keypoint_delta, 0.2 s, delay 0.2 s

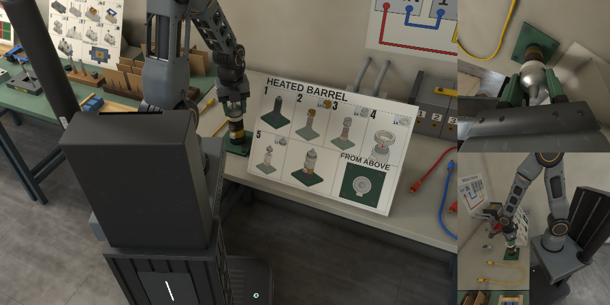R -59 804 1045, 0 100 0, 98 0 17, 43. Base. Camera 1769, -7 69 72, 100 10 0

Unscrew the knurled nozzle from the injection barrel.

R499500502517500451482500548 B500500500
